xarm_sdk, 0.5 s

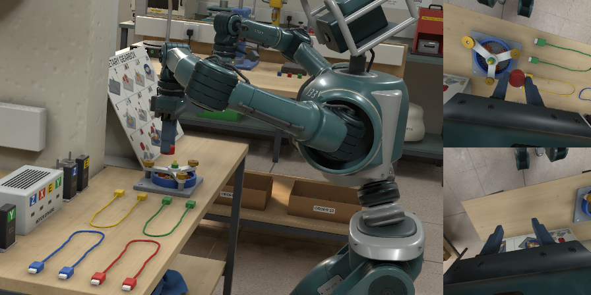R 386 -237 172, 0 0 -100, -1 100 0, 60. L 435 129 123, 0 1 -100, 0 100 1, 33. Base. Camera 38 1747 574, 16 -95 -26, -98 -19 9
right.set_servo_cartesian([386.1, -237.1, 172.3, -180.0, 0.2, -179.4])
right.set_gripper_position(462)
left.set_servo_cartesian([434.8, 129.1, 122.7, 179.3, 0.1, -180.0])
left.set_gripper_position(252)
base.move(0.0, 0.0, 0.0)

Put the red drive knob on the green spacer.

right.set_servo_cartesian([386.1, -237.1, 172.8, -180.0, 0.2, -179.4])
left.set_servo_cartesian([431.2, 59.7, 100.2, 179.7, 0.2, -180.0])
left.set_gripper_position(3)
base.move(-0.2, -0.1, 0.0)
